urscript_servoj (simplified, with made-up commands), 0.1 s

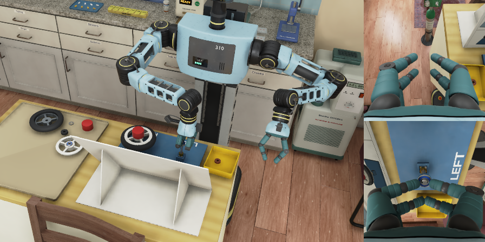R joints 82 13 -85 87 -98 93 73, 458 15 85, 0 0 -100, -100 0 0, 13, tips 19 -14 109, 19 15 109, -19 7 108, -19 -6 108. L joints -17 74 19 136 54 -70 131, 469 333 142, 65 -1 -76, -1 -100 0, 24, tips 19 20 130, 19 -21 131, -19 -20 131, -19 20 131. Torso joints 690. Base. Camera 1494 293 1112, -73 -21 -64, -31 95 4
right: servoj([1.4324, 0.2243, -1.4770, 1.5118, -1.7084, 1.6231, 1.2759])
right: rq_move(225)
right: set_thumb([0.019, -0.014, 0.109])
right: set_index([0.019, 0.015, 0.109])
right: set_middle([-0.019, 0.007, 0.108])
right: set_ring([-0.019, -0.006, 0.108])
left: servoj([-0.3030, 1.2851, 0.3253, 2.3690, 0.9357, -1.2219, 2.2920])
left: rq_move(200)
left: set_thumb([0.019, 0.020, 0.130])
left: set_index([0.019, -0.021, 0.131])
left: set_middle([-0.019, -0.020, 0.131])
left: set_ring([-0.019, 0.020, 0.131])
set_torso([0.690])
set_base([0.000, 0.000, 0.0000])

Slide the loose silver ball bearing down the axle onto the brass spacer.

right: servoj([1.4219, 0.2213, -1.4865, 1.4988, -1.7183, 1.6106, 1.2671])
right: rq_move(228)
right: set_thumb([0.019, -0.014, 0.111])
right: set_index([0.019, 0.014, 0.109])
right: set_middle([-0.019, 0.005, 0.108])
right: set_ring([-0.019, -0.004, 0.108])
left: servoj([-0.3004, 1.2888, 0.3212, 2.3669, 0.9365, -1.2195, 2.2938])
left: set_ring([-0.019, 0.021, 0.131])
set_base([0.000, 0.000, -0.0001])
